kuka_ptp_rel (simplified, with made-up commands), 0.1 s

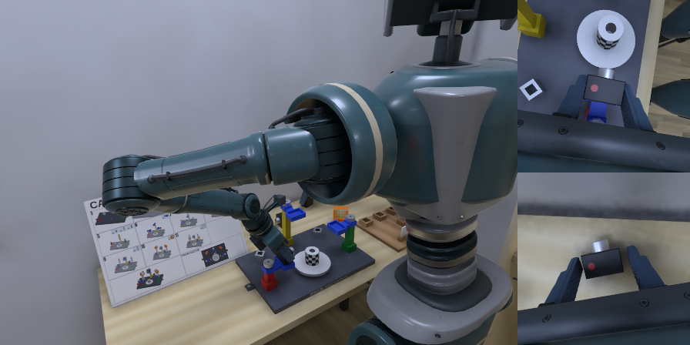R joints 66 21 -103 50 -106 39 24, 622 -179 31, 37 10 -93, 27 -96 0, 60. L joints 75 60 -120 122 77 -32 -33, 301 145 110, -2 -51 -86, -100 4 0, 43. Torso joints 477. Base. Camera -294 522 662, 81 -43 -40, -49 -87 -6

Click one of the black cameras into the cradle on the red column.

R: PTP_REL {A1 -0.06, A2 -0.03, A3 0.01, A4 -0.10, A5 0.03, A6 -0.05, A7 -0.06}
L: PTP_REL {A1 -0.02, A2 -0.06, A3 0.01, A4 -0.06, A5 0.01, A6 0.01, A7 0.00}
L: GRIP(33.9)
